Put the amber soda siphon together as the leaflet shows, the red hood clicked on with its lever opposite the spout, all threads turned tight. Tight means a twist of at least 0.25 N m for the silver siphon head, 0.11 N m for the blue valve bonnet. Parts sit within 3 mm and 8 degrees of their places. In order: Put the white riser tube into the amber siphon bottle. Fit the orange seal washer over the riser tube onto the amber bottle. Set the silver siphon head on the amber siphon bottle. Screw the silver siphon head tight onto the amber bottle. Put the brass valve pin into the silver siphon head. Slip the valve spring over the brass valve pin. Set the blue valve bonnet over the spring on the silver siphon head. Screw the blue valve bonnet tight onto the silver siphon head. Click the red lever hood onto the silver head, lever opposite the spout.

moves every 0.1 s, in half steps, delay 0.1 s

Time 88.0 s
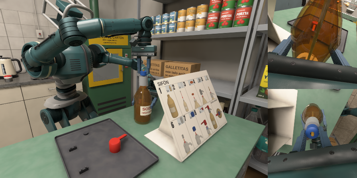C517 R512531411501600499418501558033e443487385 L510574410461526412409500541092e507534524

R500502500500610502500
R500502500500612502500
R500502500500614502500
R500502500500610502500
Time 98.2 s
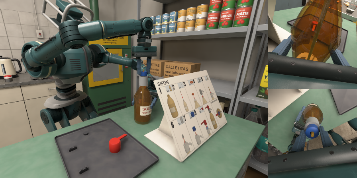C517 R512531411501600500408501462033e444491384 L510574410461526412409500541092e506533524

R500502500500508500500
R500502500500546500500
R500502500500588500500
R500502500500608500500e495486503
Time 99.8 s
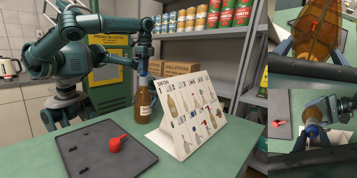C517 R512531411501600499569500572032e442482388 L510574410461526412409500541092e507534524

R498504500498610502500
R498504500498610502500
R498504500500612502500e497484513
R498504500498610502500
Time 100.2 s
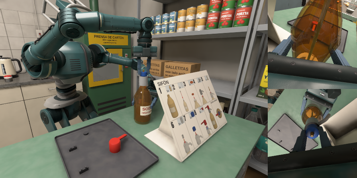C517 R512531411500600500600500498032e441479390 L510574410461526412409500541092e507534524

R498504500498608502500
R498504500500596502500
R498504500500578502500
R498504500500544502500
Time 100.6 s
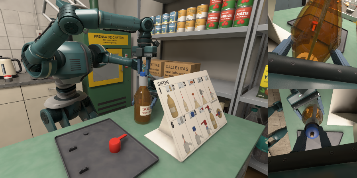C517 R512531411500600500572499431032e440476392 L510574410460526412409500541092e507533523

hold
hold
hold
R500504500500506500515
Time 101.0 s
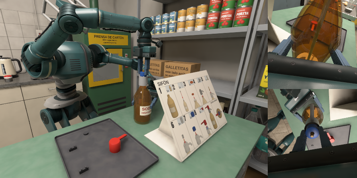C517 R512531411500600500564500423033e440476392 L510574410459526413410500543092e507533523

hold
hold
hold
R502488500
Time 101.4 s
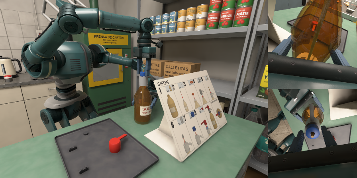C517 R512532411500600500562500421048e440476392 L510574409461526412409500541092e507533524

R502466500
R497448496500498500500
R493442487500496500500
R485458468500494500510
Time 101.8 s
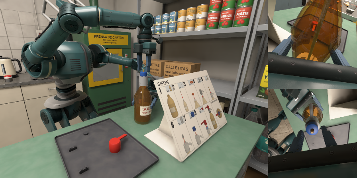C517 R511524410500600500562500422048e439474393 L510574409461526412409500541092e507534524

R473488446500492500500
R463516430500492500500
R460538423500490500500
R460552423500488500500
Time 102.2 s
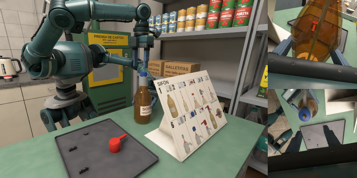C517 R505523398500600500567500426058e431472381 L510574409461526412409500541092e507534524

R460558424500488500500e459508441
R460562426500488500500
R463564428500488500500
R463568428500488502500
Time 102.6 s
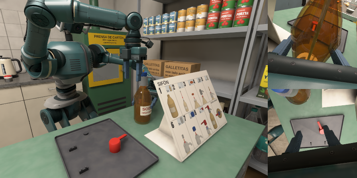C517 R496536382500600500573500432058e422475369 L510574409461526412409500541092e507534524

R464568432500488500500e468542441
R466570433500488500500e468548443
R467572437500488500500e469552449
R470578443500488500500e472556455
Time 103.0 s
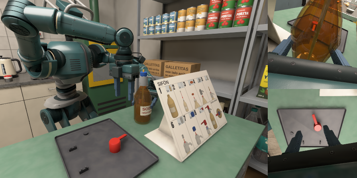C517 R488551367500600500579501439058e415485357 L510574409461526412409500541092e507534524

R473584446500490500500e476554462
R477586458500490500500e481558467
R484584471500492500500e489554476
R490574482500494500500
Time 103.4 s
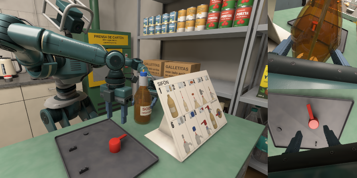C517 R483570357499600501584501446058e412497350 L510574410461526412409500541092e506533524

R496556493
R500536498
hold
hold
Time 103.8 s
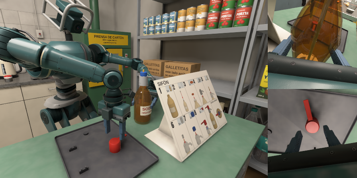C517 R482581355499600501585501447058e413501349 L510574410461526412409500541092e507533524

hold
R500500502
R500504500
R500516500500498498500
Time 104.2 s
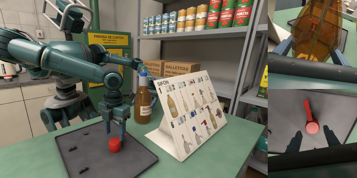C517 R482581355499600500585501447058e413501349 L510574410461526412409500541092e506533524

R498530500
R498538500
R500536500
R502530500
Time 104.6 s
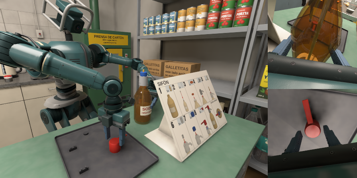C517 R482588355500600500585500448058e413505349 L510574410461526412409500541092e507533524

R500528500
R500518500
hold
hold
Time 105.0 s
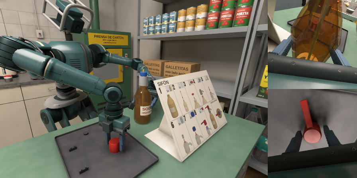C517 R482592355500600500585500448058e414507349 L510574410461526412409500541092e506533524

R500498502500500500460
R500498502500500500460
R500500500500500500460
R500500500500500500460
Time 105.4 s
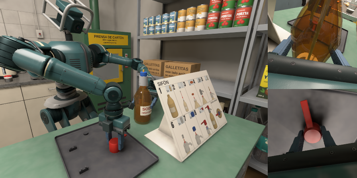C517 R482592355500600500585500448043e414507349 L510574410461526412409500541092e507533524

R500500500500500500490
R500500500500500500490
R500500500500500500490
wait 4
R500476500500496500500
R500448502500490500500
